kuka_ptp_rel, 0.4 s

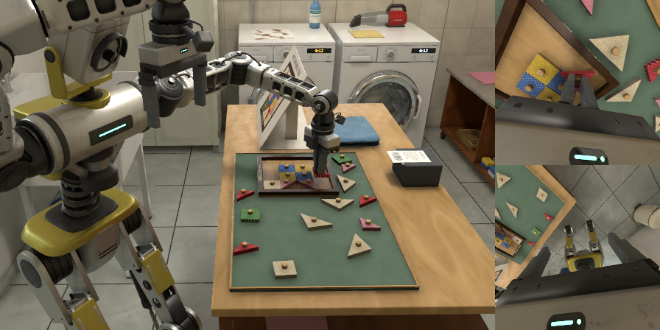R joints 150 14 -108 82 -33 100 -117, 340 -33 438, 0 0 -100, 0 -100 0, 110. L joints 51 90 -63 89 -90 79 -117, 350 546 60, -1 0 -100, 90 -43 -1, 12. Torso joints 397. Base. Camera 876 -600 743, -50 72 -48, 83 56 -1

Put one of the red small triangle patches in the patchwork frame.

L: PTP_REL {A1 -0.28, A2 0.04, A3 -0.21, A4 0.04, A5 0.03, A6 -0.49, A7 0.00}
L: GRIP(0.4)
